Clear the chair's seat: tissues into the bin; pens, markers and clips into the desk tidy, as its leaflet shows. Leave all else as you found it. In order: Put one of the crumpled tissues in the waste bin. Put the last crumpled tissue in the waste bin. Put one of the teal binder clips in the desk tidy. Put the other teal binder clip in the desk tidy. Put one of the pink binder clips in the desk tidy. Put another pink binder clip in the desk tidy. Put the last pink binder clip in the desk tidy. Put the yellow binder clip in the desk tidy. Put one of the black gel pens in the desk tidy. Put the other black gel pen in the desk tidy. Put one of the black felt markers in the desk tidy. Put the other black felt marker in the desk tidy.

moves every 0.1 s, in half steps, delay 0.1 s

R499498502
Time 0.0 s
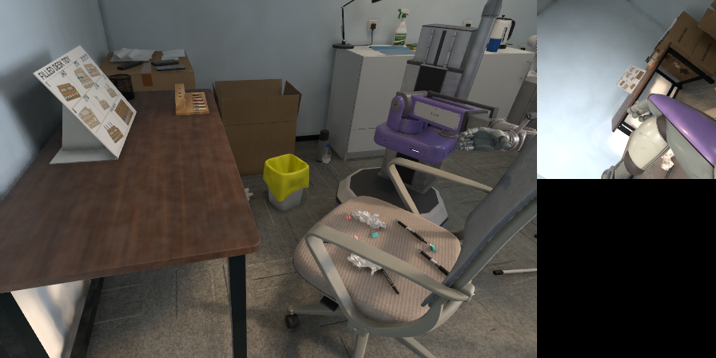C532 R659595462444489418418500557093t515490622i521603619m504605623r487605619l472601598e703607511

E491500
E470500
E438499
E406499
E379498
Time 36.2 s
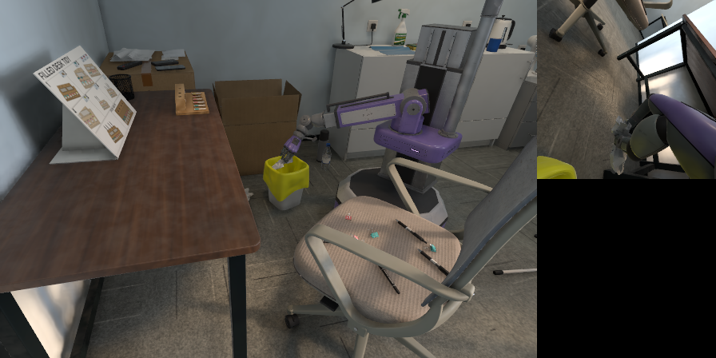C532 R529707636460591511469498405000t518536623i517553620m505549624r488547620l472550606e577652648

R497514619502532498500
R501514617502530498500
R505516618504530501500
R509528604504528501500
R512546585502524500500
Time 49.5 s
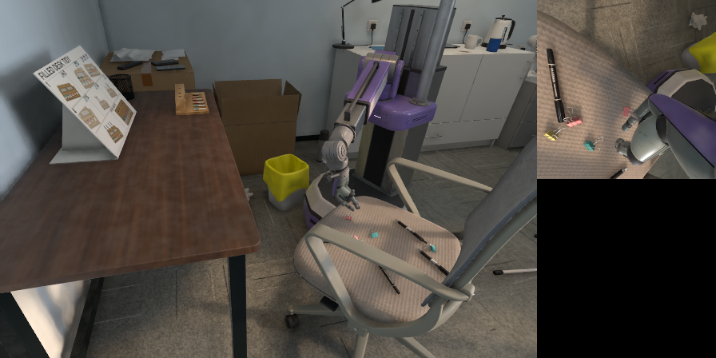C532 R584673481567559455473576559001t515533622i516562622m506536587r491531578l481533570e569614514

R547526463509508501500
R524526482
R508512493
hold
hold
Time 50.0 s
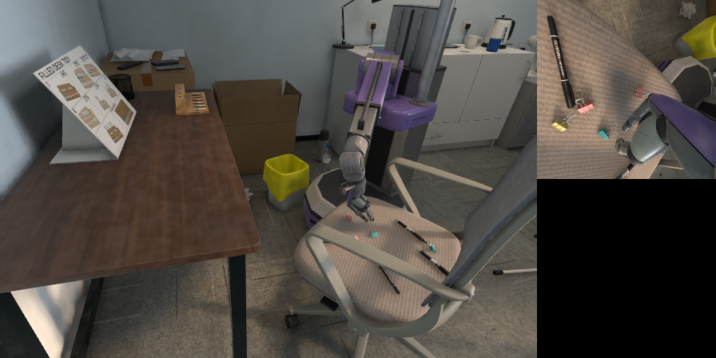C532 R593678473563563455476572565001t515533622i516562622m506536587r491531578l481533570e579617502

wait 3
R501498503
hold
hold
R499498502t502502500
Rt506501500i502501500
hold
hold
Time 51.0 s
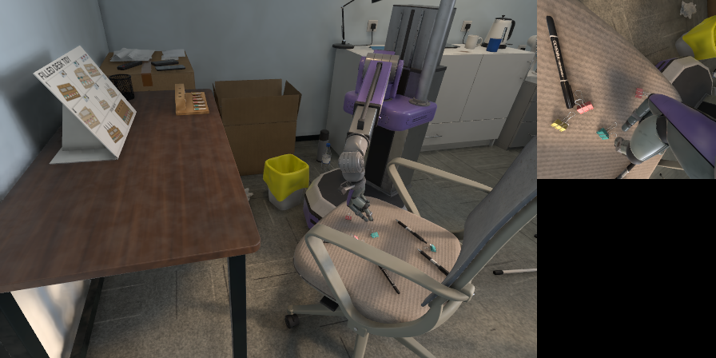C532 R592678473564563455476572565001t519534622i517563622m506536587r491531578l481533570e579617503

Ri502498500
hold
Ri502498500
Ri502501500
Ri501502501
Ri500501500
Ri500501500
hold
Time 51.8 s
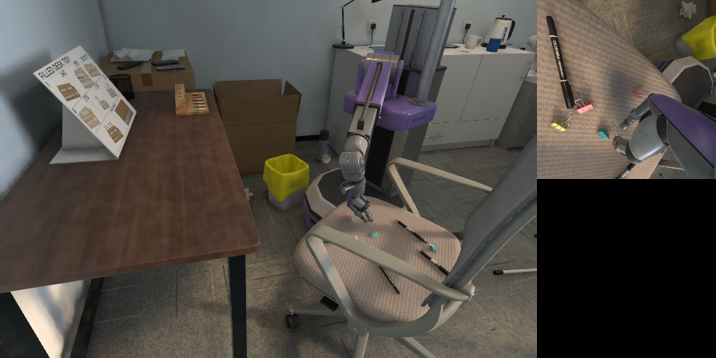C532 R592678473564563455476572565000t520534622i521563622m506536587r491531578l481533570e579617503

Ri501500500
R502500501i500498500
R508508498
R517518494i500499500
R519522490500498500500i500502500
R519520488
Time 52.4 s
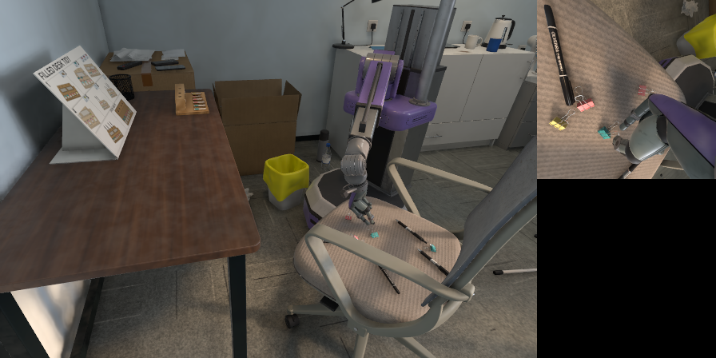C532 R595681472564563455475572565000t520534622i521561622m506536587r491531578l481533570e581619502

R512510491
Ri500498500
hold
Ri500499500
Rt500509498i500496499
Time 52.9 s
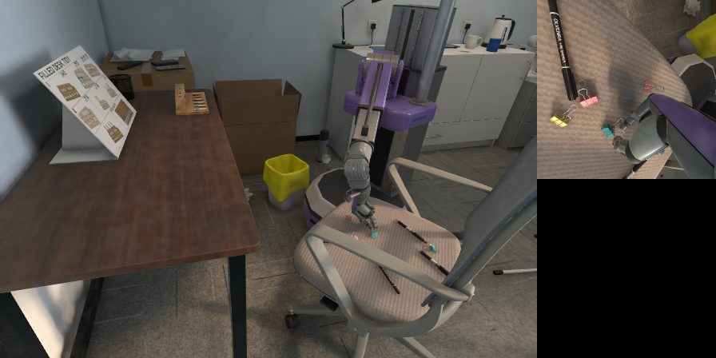C532 R597683471564563455475572565000t520534622i521562623m506536587r491531578l481533570e583622500

Rt501510498i501493498
Rt501509498
Ri500493498
Rt500504499i499494498
Rt501506498
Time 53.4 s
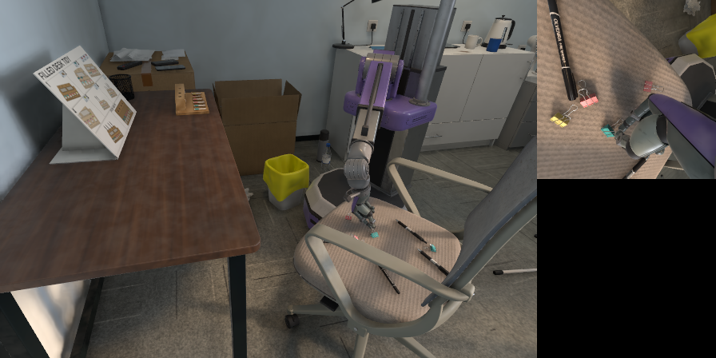C532 R597683471564563455475572565000t521542621i522555621m506536587r491531578l481533570e583622500

Rt501508497
Rt502510496
Rt502511495
Rt502512495
hold
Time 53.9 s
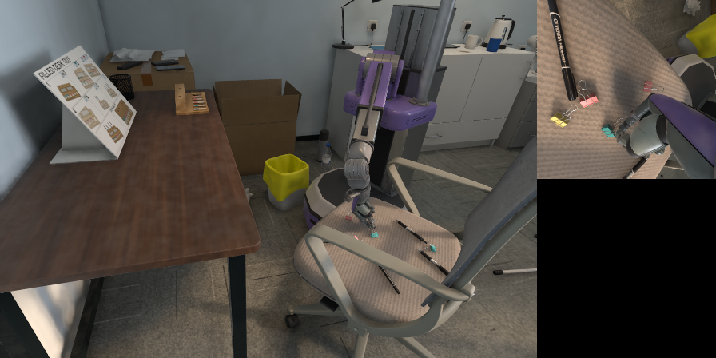C532 R597683471564563455475572565000t521545620i521557621m506536587r491531578l481533570e583622500

hold
R501478503
R498452503500502500500
R486428508500506500500
R469418517500510500500
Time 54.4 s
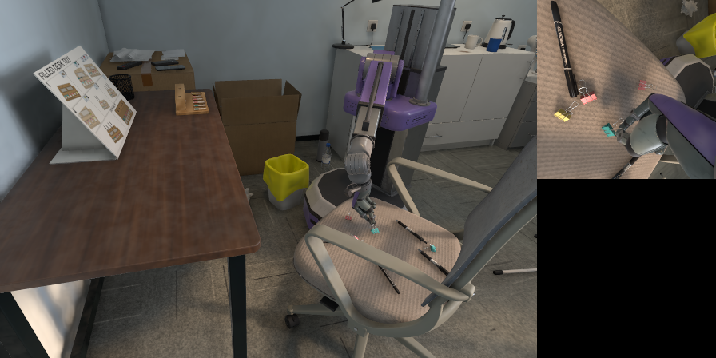C532 R597676471563563455476572565000t522546620i521558621m506536587r491531578l481533570e583618500

R442424531500520500500
R419436548500528500500
R410444559500532500500
R412450564500534500500
R412452567502534501500
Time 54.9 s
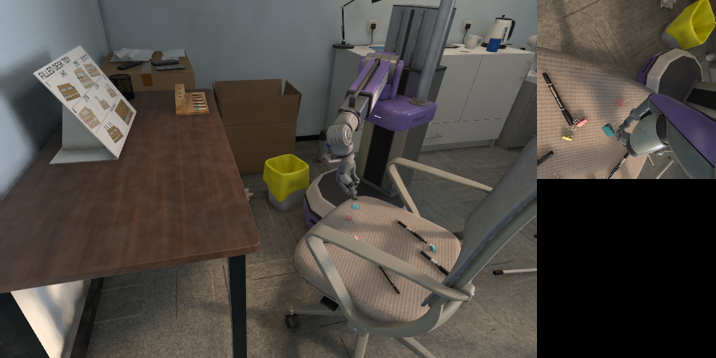C532 R580659481553563443489571569000t522546620i521558621m506536587r491531578l481533570e571602513

R416452569502534501500
R414450568500536500500
R413450562500536500500
R410446552499532502500
R405442544498532503500
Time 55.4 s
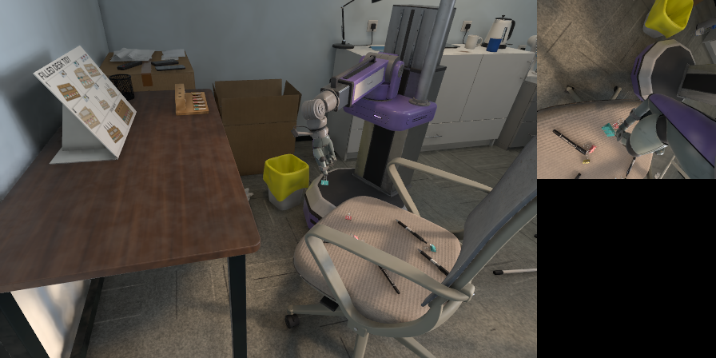C532 R553645499530563429514571569000t522546620i521558621m506536587r491531578l481533570e556590534

R403440536497530505500
R403438531497528505500
R405438532497528505500
R406436538495528504500
R409434542494528506500
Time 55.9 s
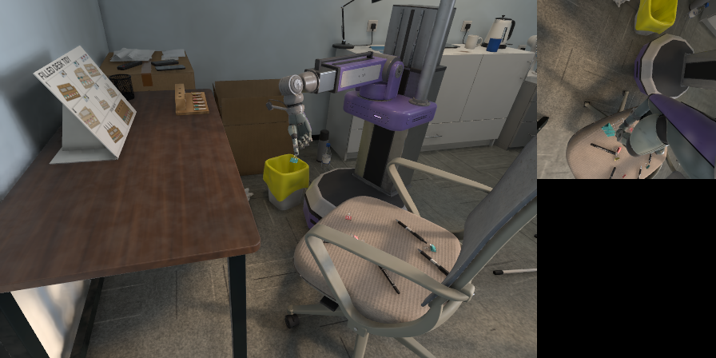C532 R526628509507562422529573561000t522546620i521558621m506536587r491531578l481533570e539577545

R411434545496528507500
R413436549497526505500
R414440552495526504500
R413444554496526502500
R410450554499526502500
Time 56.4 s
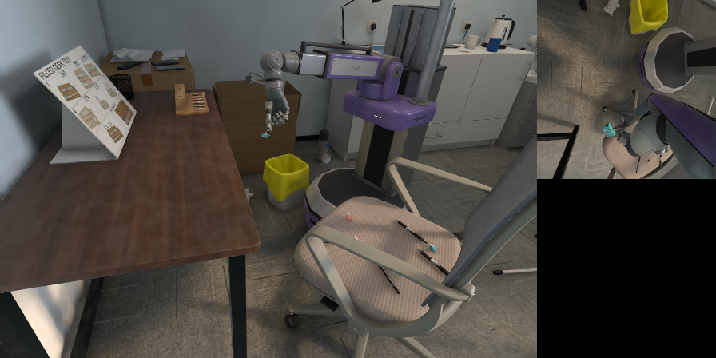C532 R502611522485559421540577550000t522546620i521558621m506536587r491531578l481533570e524563557

R406458558500526500500
R405466560500526500500
R405470560499526497500
R404472562499526497500
R405474567501526498500
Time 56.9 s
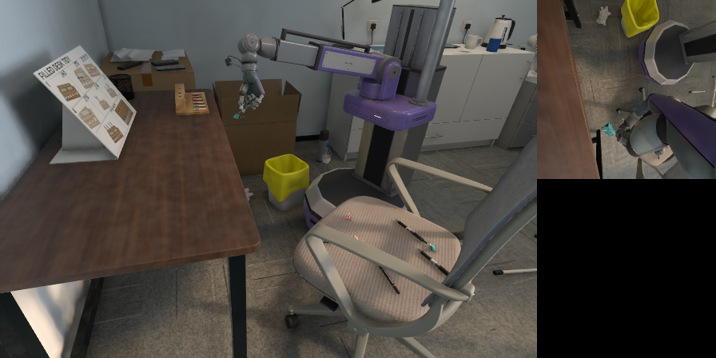C532 R475601538468559426552576539000t522546620i521558621m506536587r491531578l481533570e505554569

R409476569501524498500
R412476571500524496500
R414474575500524496500
R419474580501524498500
R422478582501522498500
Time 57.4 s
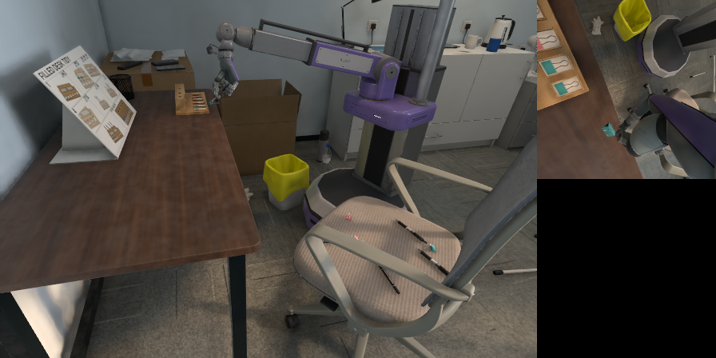C532 R450594558455561435563573526000t522546620i521558621m506536587r491531578l481533570e483548584

R431492578499522497500
R441508570499520497500
R466528543
R489542515
R502530501
